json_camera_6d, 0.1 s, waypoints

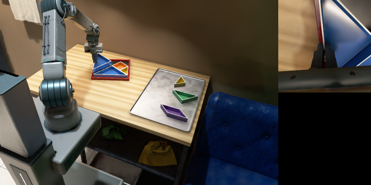R -289 -208 1465, -3 78 63, 100 2 2, 3. Base. Camera 834, 4 -78 -63
{"arm": {"position": [-0.289, -0.208, 1.465], "rotation": [-0.007, -0.629, 0.778, 1.000, 0.016, 0.021], "gripper": 0.003}, "base": [0.000, 0.000, 0.000]}

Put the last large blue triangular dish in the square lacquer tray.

{"arm": {"position": [-0.290, -0.203, 1.469], "rotation": [-0.007, -0.625, 0.781, 0.999, 0.021, 0.026], "gripper": 0.000}, "base": [0.000, 0.000, 0.000]}
